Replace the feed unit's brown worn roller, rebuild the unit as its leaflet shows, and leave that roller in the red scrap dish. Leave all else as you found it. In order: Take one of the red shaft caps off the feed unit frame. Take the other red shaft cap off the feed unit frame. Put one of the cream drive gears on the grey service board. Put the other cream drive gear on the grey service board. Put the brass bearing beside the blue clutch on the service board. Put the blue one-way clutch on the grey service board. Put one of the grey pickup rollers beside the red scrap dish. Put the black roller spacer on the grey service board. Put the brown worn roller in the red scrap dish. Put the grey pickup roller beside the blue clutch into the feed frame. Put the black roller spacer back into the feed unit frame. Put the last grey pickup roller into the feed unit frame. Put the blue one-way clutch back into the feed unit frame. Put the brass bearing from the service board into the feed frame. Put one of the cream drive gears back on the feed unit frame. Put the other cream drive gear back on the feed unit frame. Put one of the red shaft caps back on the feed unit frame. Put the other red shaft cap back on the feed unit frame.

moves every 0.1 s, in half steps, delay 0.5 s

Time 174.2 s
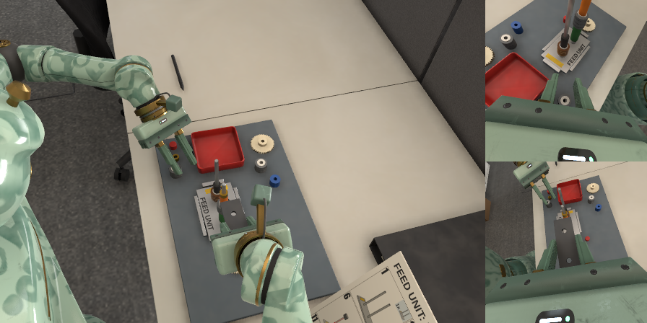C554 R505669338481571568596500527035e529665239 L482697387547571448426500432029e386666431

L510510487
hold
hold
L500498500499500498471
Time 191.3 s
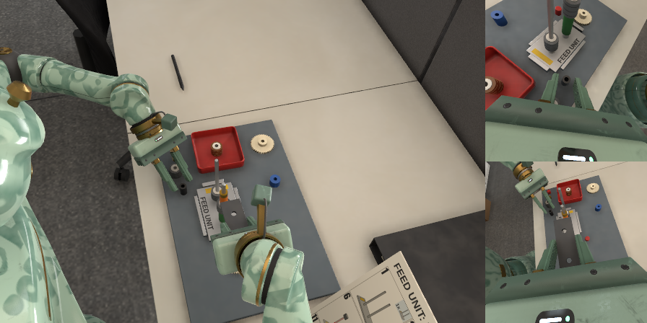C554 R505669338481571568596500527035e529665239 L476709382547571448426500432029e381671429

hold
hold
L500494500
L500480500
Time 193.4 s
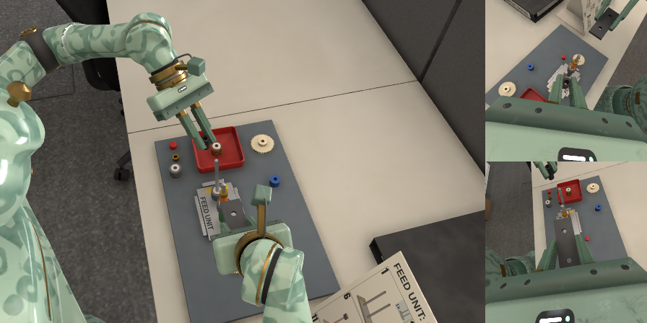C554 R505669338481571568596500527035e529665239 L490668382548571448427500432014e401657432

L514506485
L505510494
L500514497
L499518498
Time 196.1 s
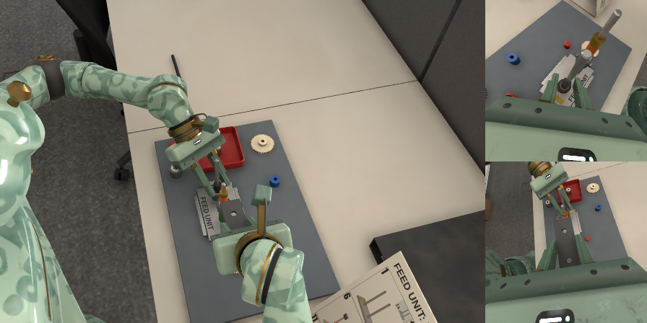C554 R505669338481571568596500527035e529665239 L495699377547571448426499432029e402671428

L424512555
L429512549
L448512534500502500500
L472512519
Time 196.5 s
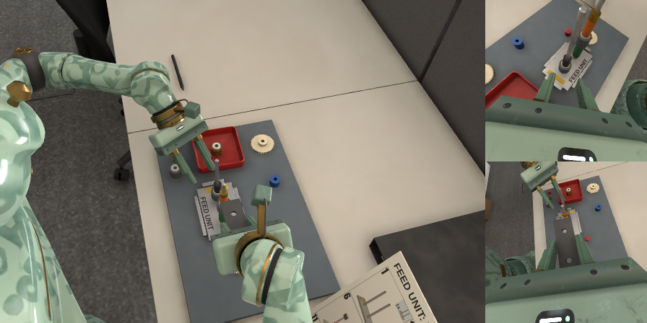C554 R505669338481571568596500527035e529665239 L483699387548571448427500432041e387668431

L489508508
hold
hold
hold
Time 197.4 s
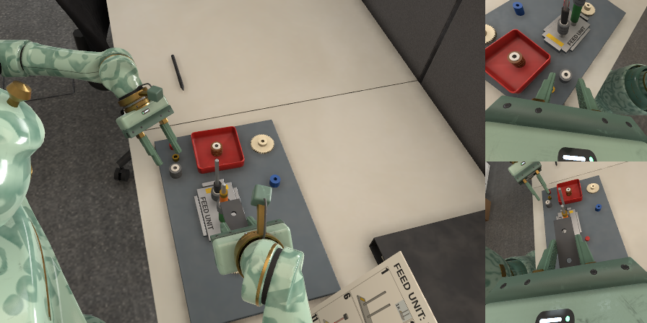C554 R505669338481571568596500527035e529665239 L467702398547571448426500433041e369662430

hold
hold
L497500500500500500460
hold
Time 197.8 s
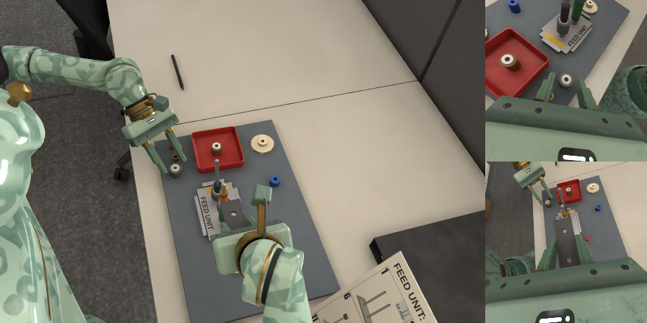C554 R505669338481571568596500527035e529665240 L470708394547571448426500433041e373666430

hold
hold
L500496500
L500484500
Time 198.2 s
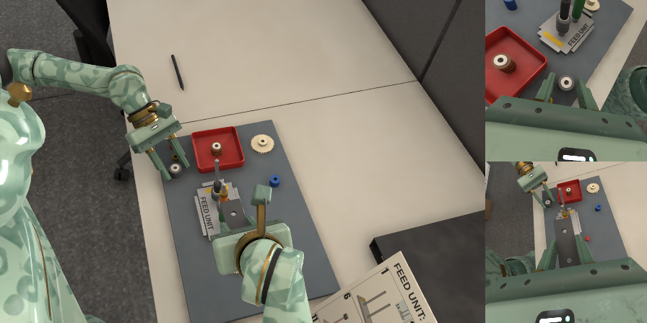C554 R505669338481571568596500527035e529665240 L471710393547571448426500433041e374666430

L500466500
L500440497
L505418496
L514408492
L524408485
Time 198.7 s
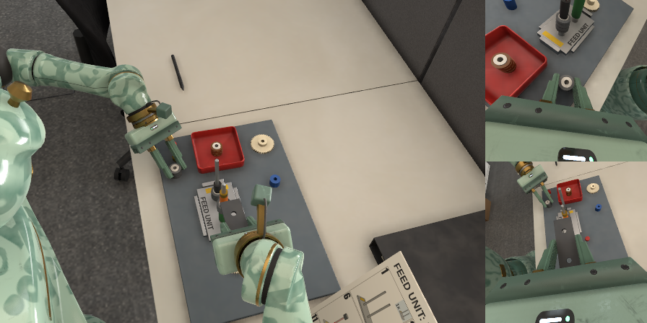C554 R505669338481571568596500527035e529665240 L471709393547571448426500433027e374666430

L536412475
L548420471
L556430465
L558440464
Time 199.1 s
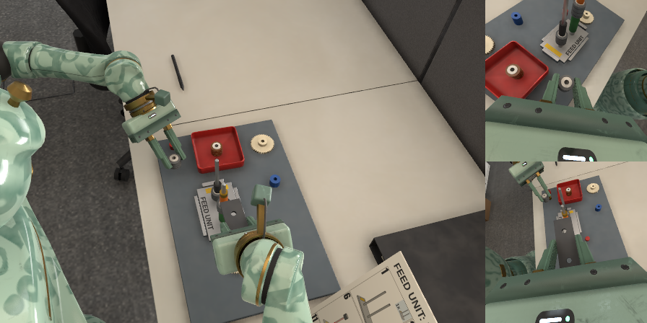C554 R505669338481571568596500527035e529665240 L471698393547571448426500432027e374662431

L546456471
L530472483
L514486492
hold
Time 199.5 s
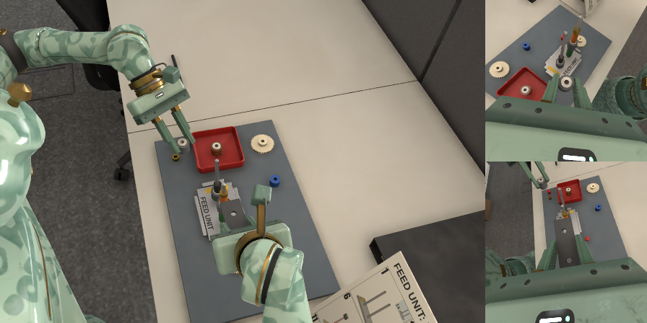C554 R505669338481571568596500527035e529665240 L481677388547571448426499433027e391658433

hold
hold
L509498486
L521498474
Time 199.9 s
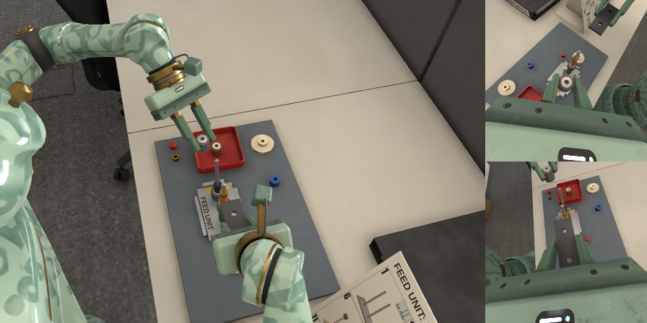C554 R505669338481571568596500527035e529665240 L490669383547571448426499433027e401656433

L526498471
L522500473
L514506482
L504510492
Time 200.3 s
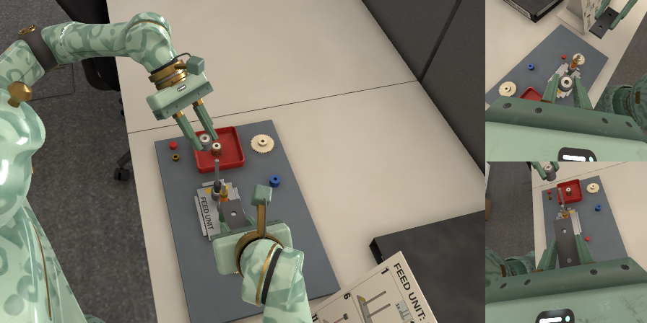C554 R505669338481571568596500527035e529665240 L491668382547571448426500433027e402656432

L500514497
L499518498
L499520498
L499524498
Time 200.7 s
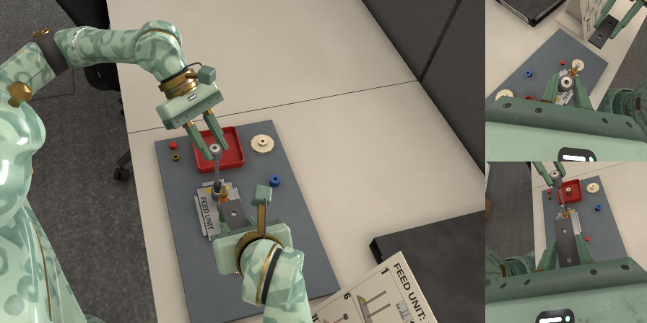C554 R505669338481571568596500527035e529665240 L496669376547571448426500433027e408657431

L499540498
L499558498
L499570498
L499568498
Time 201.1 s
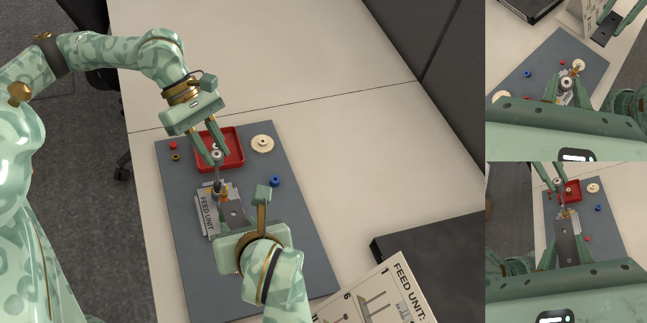C554 R505669338481571568596500527035e529665240 L496673376547571448426500432027e407659431

L499548498
L500526500500500500514
L500510500
hold
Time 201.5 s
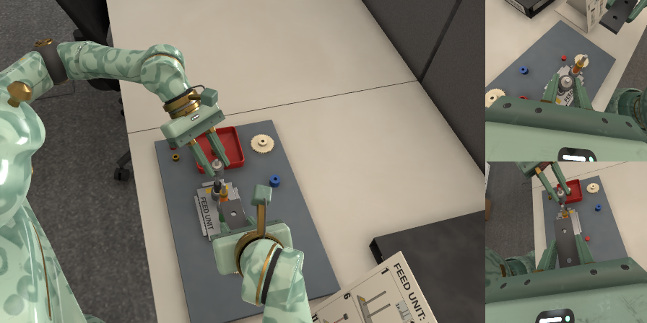C554 R505669338481571568596500527035e529665240 L496685376547571448426500433027e405665430

hold
hold
hold
L488490511
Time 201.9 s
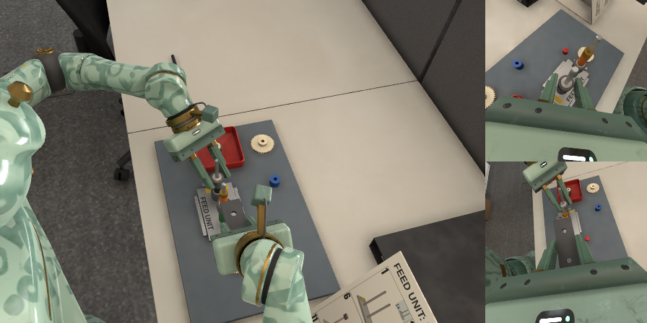C554 R505669338481571568596500527035e529665239 L496692376547571448426499433041e404668429

L476480525
L467470540
L471464547
L509472541
L553486530500500500496
R502500499 L587496522
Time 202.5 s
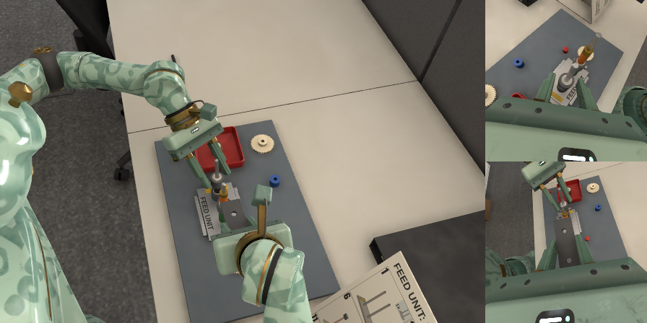C554 R505669338481571568596500527035e529665240 L494690379547571448426500433041e401667430

L600500520
L604512519
L599530518
L577560512
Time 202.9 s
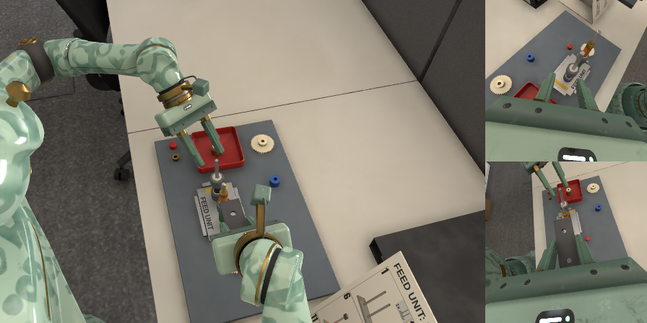C554 R505669338481571568596500527035e529665239 L493685387547571448426500433039e398663431

L548582507
L522574503
L506552501
L500528500
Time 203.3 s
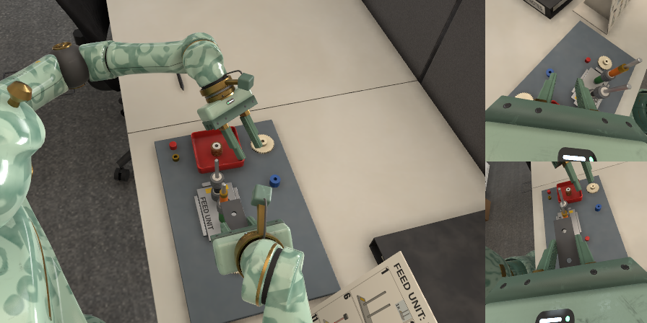C554 R505669338481571568596500527035e529665240 L517688392547571447426499433037e420662425

L499510498
hold
hold
L509510488
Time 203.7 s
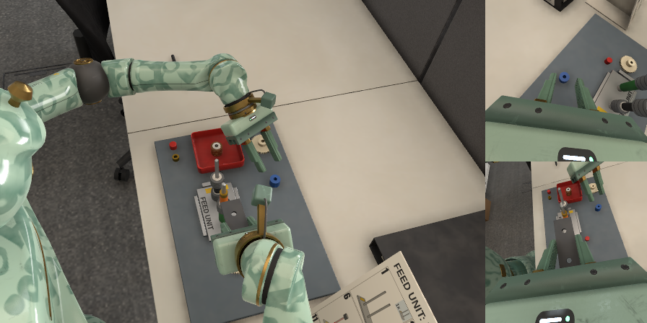C554 R505669338481571568596500527035e529665239 L523702393547571447426499433037e425668420

L519522478
L520528477
L516526481
L507516490
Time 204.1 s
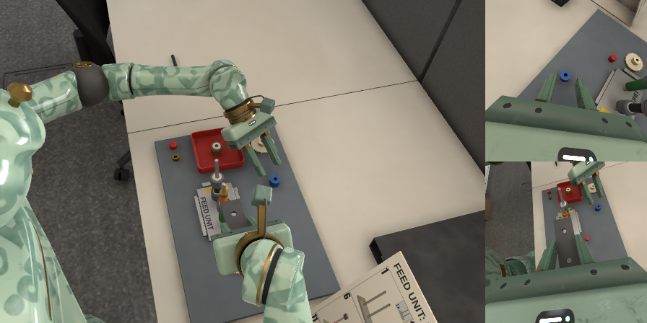C554 R505669338481571568596500527035e529665239 L523704393547571447426499433037e425669420

hold
hold
L498498501500500500463
hold
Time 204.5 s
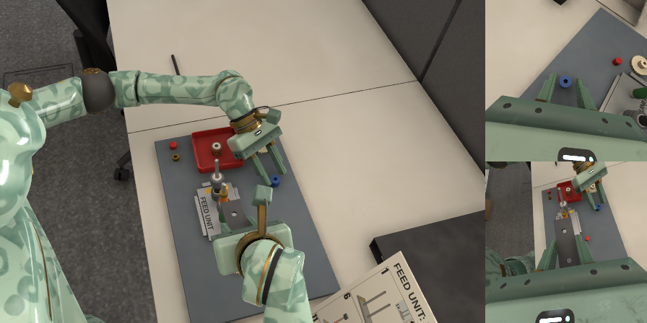C554 R505669338481571568596500527035e529665239 L527709389547571447426499433037e428670417

hold
hold
L499496498
L499484498
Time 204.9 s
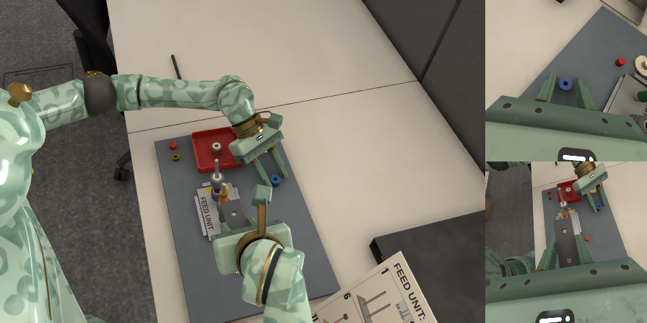C554 R505669338481571568596500527035e529665239 L527710389547571447426499433032e429671416

L499464498
L497436500
L492414499
L475408496
L458410494
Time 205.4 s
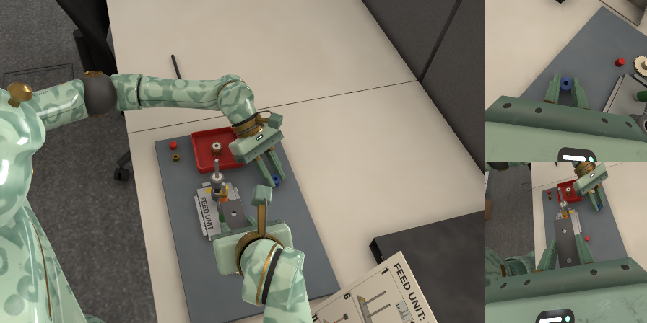C554 R505669338481571568596500527035e529665239 L528709389547571447426499433022e429671416

L442420489
L426432485
L414446485
L408454484
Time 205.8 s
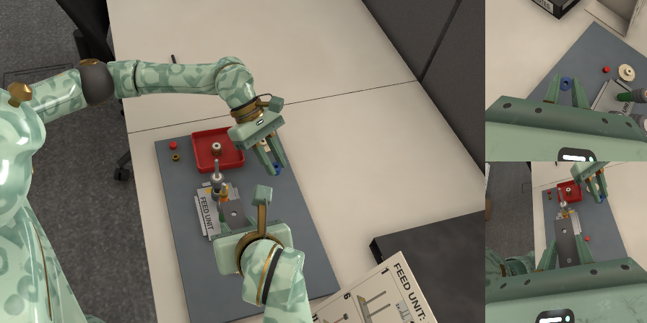C554 R505669338481571568596500527035e529665239 L525693388547571448426500432022e428663420

L408460484
L414464485
L432472486
L456482491
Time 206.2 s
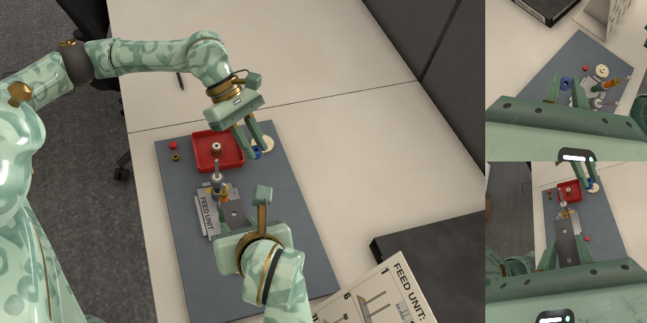C554 R505669338481571568596500527035e529665239 L513679386548571448427500432022e420659426

L479490496501502502500
hold
hold
L499500498
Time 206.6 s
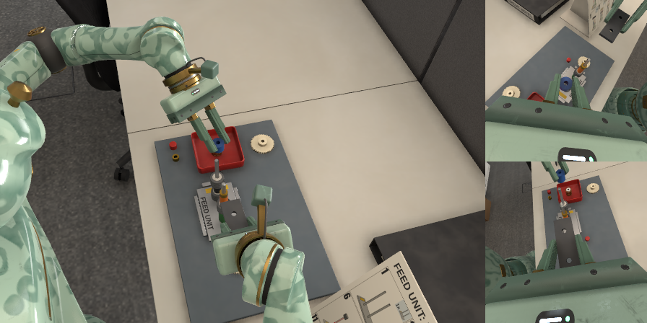C554 R505669338481571568596500527035e529665239 L494670383548571448427500432022e405656432

L500500497
L510498487
L519498476
L522500473
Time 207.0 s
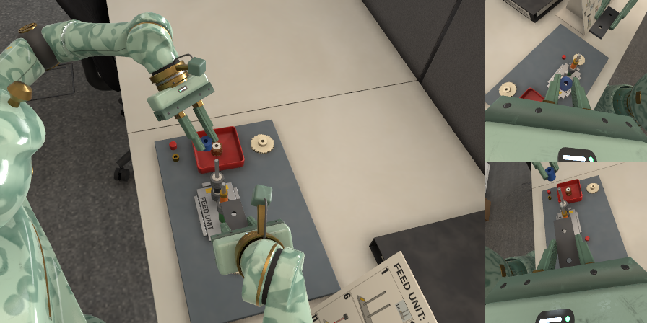C554 R505669338481571568596500527035e529665239 L491669382547571448426500433022e401655433

L519502476
L512506483
L505510494
L500514497
L499518498
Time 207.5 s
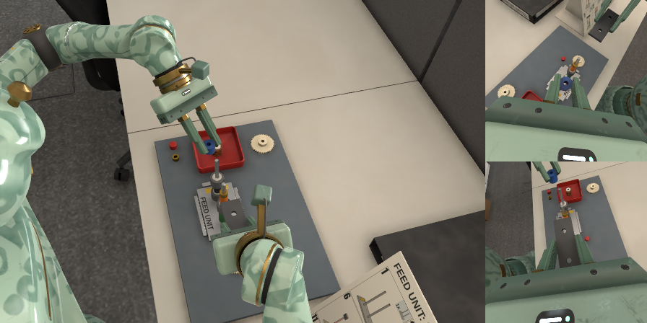C554 R505669338481571568596500527035e529665239 L494669379547571448426500433022e406655432

L497520500
L497522500
L500528500
L500534500
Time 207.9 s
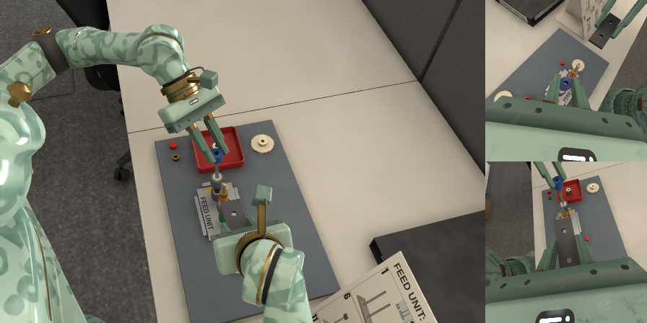C554 R505669338481571568596500527035e529665239 L496671376547571448426500433022e408657431

L499540498
L499540498
L499530498499500498500
L499520498499500498515
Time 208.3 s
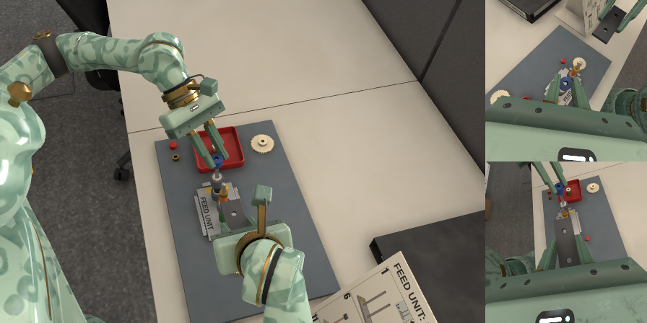C554 R505669338481571568596500527035e529665239 L496676376547571448426500433022e407659431

L499508498500500500500
hold
hold
hold
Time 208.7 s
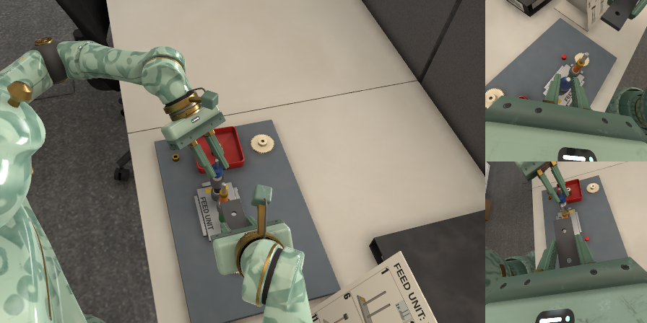C554 R505669338481571568596500527035e529665239 L496684376547571448426500433022e405663430

hold
L488496511
L476494525
L459500546
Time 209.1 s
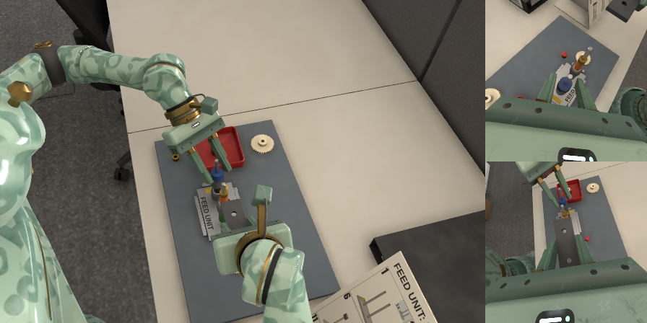C554 R505669338481571568596500527035e529665239 L496686376547571448426500433037e405664430

L445512559500500500493
L438526567
L436536568
L438540567
L439540569
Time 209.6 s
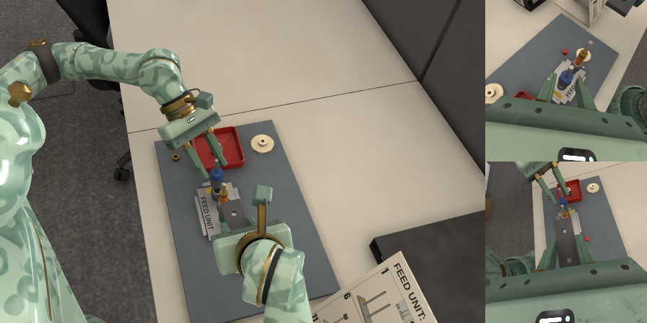C554 R505669338481571568596500527035e529665239 L491686381547571448426500433037e398663431

L441540565
L446540558
L464536539
L483532518
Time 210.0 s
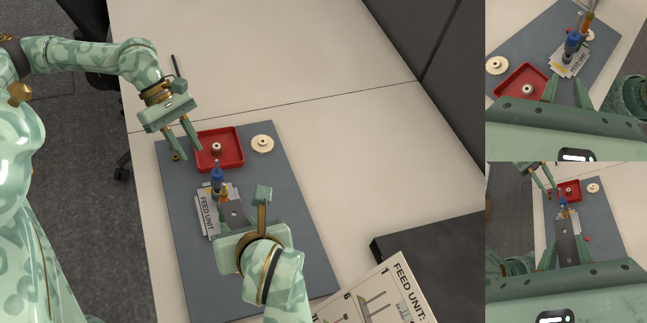C554 R505669338481571568596500527035e529665239 L477693396547571448426500433030e380662432

L494520505
hold
hold
hold
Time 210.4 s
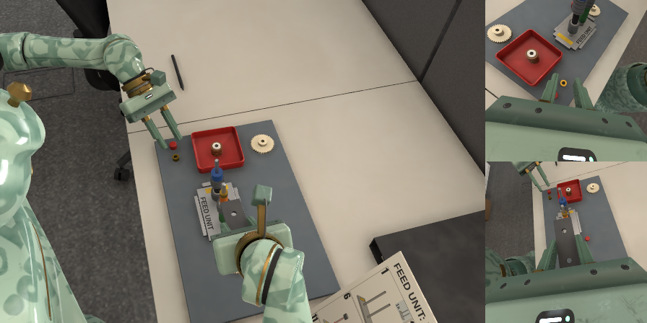C554 R505669338481571568596500527035e529665239 L466701408547571448426500433030e368660431

L510508487
L520520477
L522528476
L516526481
L507516490500498500500
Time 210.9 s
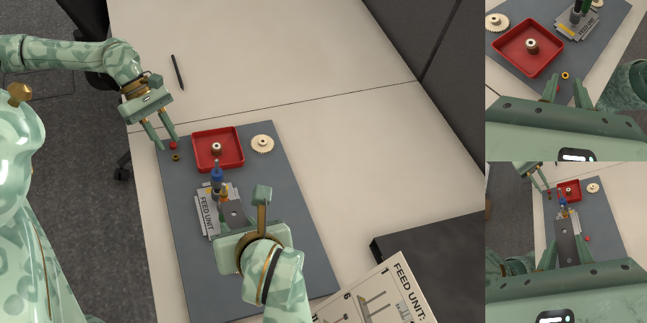C554 R505669338481571568596500527035e529665239 L465704409547571448426500433030e368660431

hold
hold
L498498501500500500470
hold
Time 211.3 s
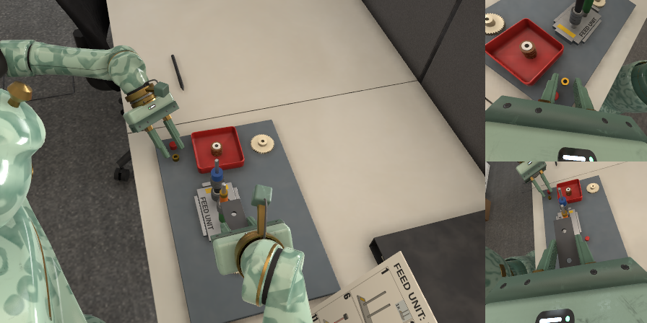C554 R505669338481571568596500527035e529665239 L469708405547571448426500433030e372664430

hold
L499500498
L499496498
L500482500
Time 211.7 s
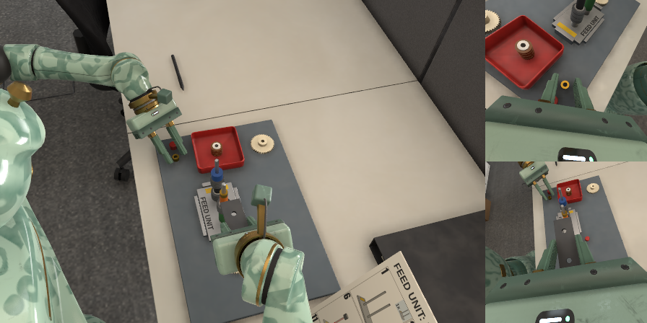C554 R505669338481571568596500527035e529665239 L470710404547571448426500433027e372665430

L500460500
L502430496
L506408491
L519400478
L531406464
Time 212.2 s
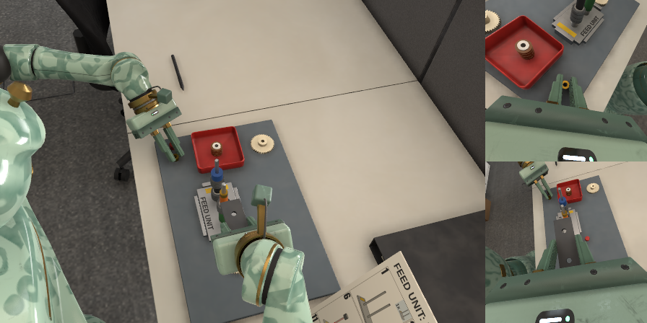C554 R505669338481571568596500527035e529665239 L470708404547571448426499432014e372664430

L543418450500502500500
L553428440
L558438434
L559448435
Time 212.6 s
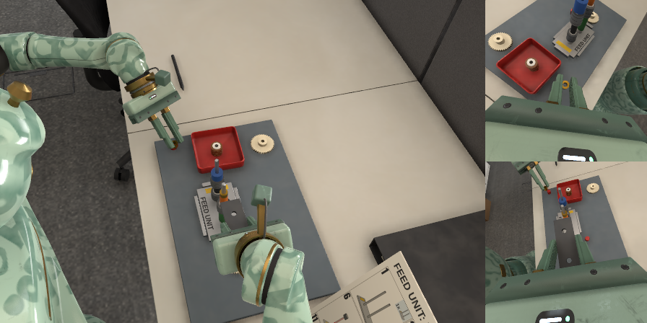C554 R505669338481571568596500527035e529665239 L472691402547571448426500432014e374659432

L547462449
L529474466
L512486483
hold
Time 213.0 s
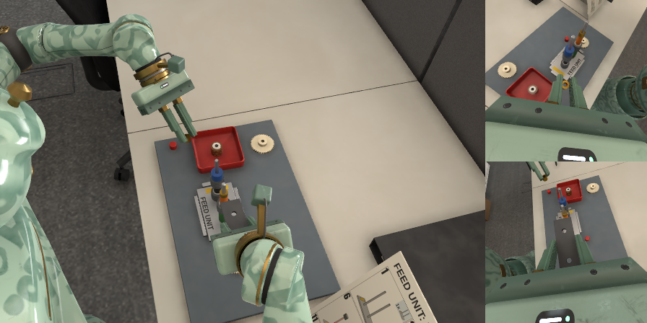C554 R505669338481571568596500527035e529665239 L483675390547571448426499433014e391658434

L499498498
hold
L500498497
L509498488
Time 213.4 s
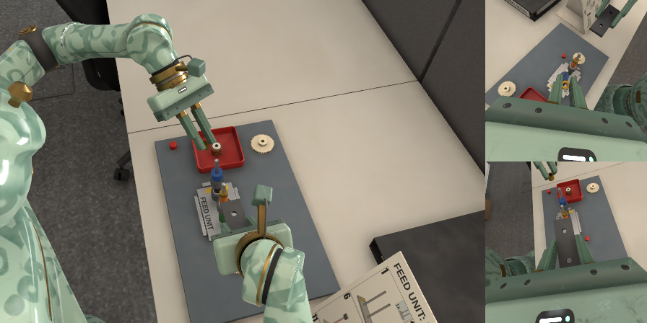C554 R505669338481571568596500527035e529665239 L491669382547571448426500433014e402656433

L519498478
L524500472
L521502474
L512504483
L504508492
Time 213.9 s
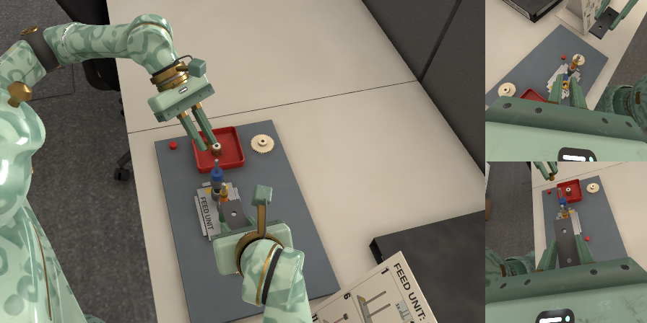C554 R505669338481571568596500527035e529665239 L491669381547571448426500433014e403656432

L499516498
L498522501
L500524500
L499524498
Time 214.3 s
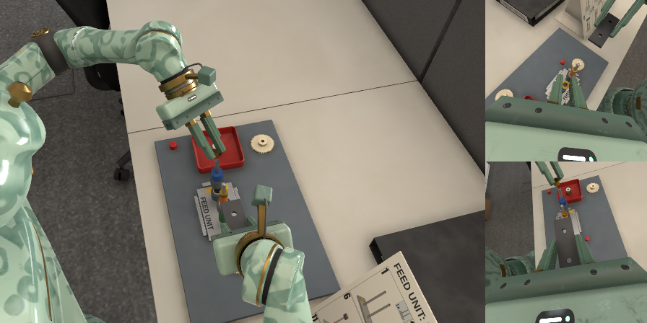C554 R505669338481571568596500527035e529665239 L495669377547571448426499433014e408657431

L499522498
L500522500
L499524498
L499522498
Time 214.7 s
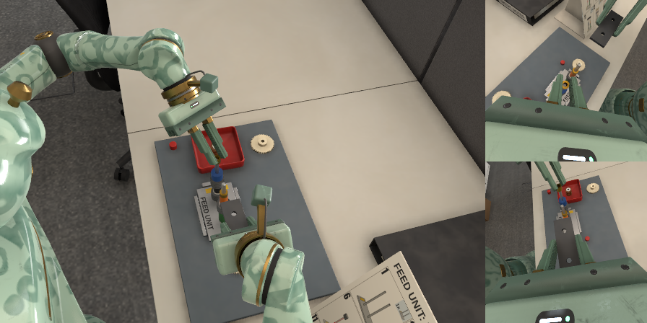C554 R505669338481571568596500527035e529665239 L496673376547571448426500433014e408659430

L499512498
hold
hold
hold
